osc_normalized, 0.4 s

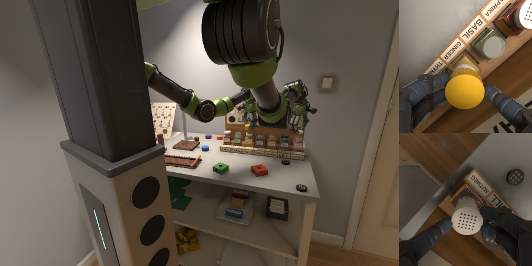R 788 -214 152, 0 -1 -100, -91 41 0, 33, tips 0 -25 146, 12 26 147, -12 25 146. L 715 41 162, 1 0 -100, 57 82 0, 40, tips 0 29 145, 12 -28 146, -12 -28 147. Base. Camera -277 -403 478, 73 61 -31, 63 -78 -6

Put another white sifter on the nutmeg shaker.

[0.003, -0.003, -0.134, 0.000, 0.000, 0.000, 0.71, 0.000, 0.000, 0.000, 0.000, 0.000, 0.000, 0.000, 0.000, 0.000, 0.005, -0.003, -0.136, 0.014, 0.006, 0.000, 0.60, 0.000, 0.000, 0.000, 0.000, 0.000, 0.000, 0.000, 0.000, 0.000, 0.000, 0.000, 0.000]
